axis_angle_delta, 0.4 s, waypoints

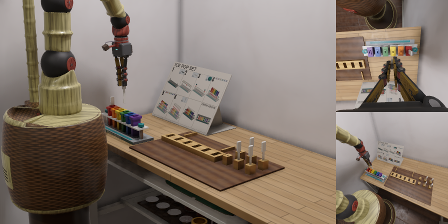R 383 270 241, 2 -1 -100, -21 98 -2, 7. Base. Camera -406 -1923 767, 40 87 -28, 91 -42 0

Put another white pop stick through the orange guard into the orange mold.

position: -2.0 4.1 -0.5; rotation: 0.74 0.33 -0.58 0.8; gripper: 0.0
